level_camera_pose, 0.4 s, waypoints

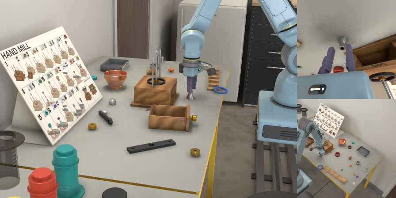R 165 508 1492, 0 100 0, -50 0 -87, 30. Base. Camera 1312, 1 35 94, 100 -2 0
R541627623500600500450500413030 B500500500

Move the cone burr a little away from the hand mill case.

R541629623500600500451500413030
